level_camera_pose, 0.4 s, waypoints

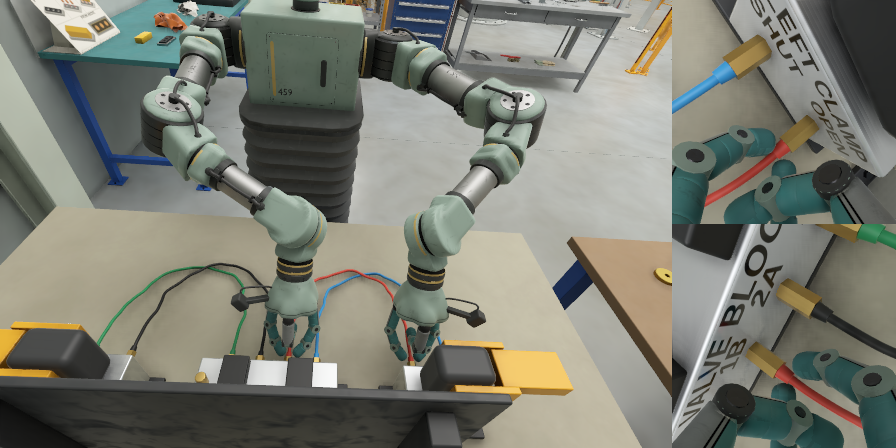R -42 577 267, -3 88 -48, 6 48 88, 22, tips 0 27 107, 14 7 147, -13 7 146. L 180 574 264, -1 89 -45, -3 -45 -89, 23, tips 0 -27 107, 14 -8 146, -14 -8 147. Base. Camera 1484, 5 69 72, 100 -7 0
R490644317497588452506548588022t500500500i500500500m500500500 L545644316499589455497455411023t500500500i500500500m500500500 B500500500

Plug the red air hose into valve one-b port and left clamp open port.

R490630328497588452506548588059t500436540i519512500m480512500 L545629327499589455497455411058t500563540i519488500m481488500
